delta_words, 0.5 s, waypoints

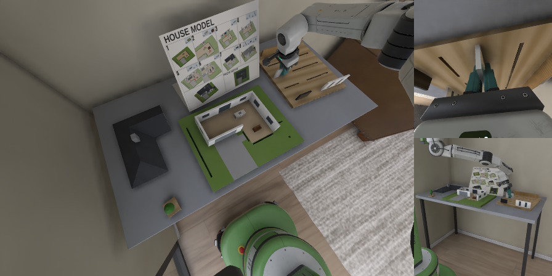R 390 525 570, 40 90 17, -39 0 92, 11. Base. Head -29 69. Camera 1348, 0 93 36, 100 0 0

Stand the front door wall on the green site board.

R left 6 up 61 near 9 ccw 3 close 11 E500500
